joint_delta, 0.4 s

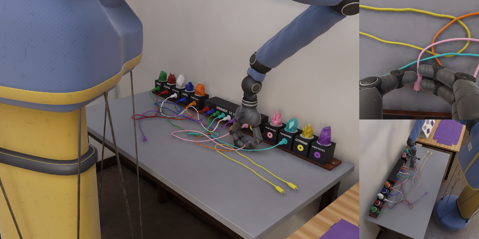R joints 72 65 -118 107 -48 -20 65, 528 -466 11, 1 0 -100, 47 88 0, 1, tips 0 -14 159, 15 6 161, -15 12 160. Torso joints 919. Base. Camera -836 -650 723, 86 30 -41, 34 -94 2

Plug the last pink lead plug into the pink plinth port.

R495490502481500508495499t500499498i500507498m500502498 B500500500
